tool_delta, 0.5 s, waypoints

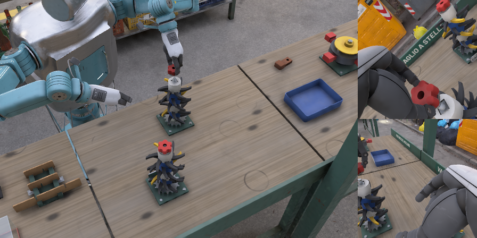R -198 939 858, 22 78 59, 94 0 -35, 39, tips 15 10 124, 15 83 125, 6 44 74. L -20 970 1027, 3 100 -4, -47 5 88, 19, tips 15 -22 124, 15 -68 125, 7 -44 63. Base. Camera 1274, 0 77 63, 100 0 0

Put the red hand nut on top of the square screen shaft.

R500500500499499500499t500500500i500499500m500500500 L499500503500500500485t502481495i502519495m500500500 B500499500
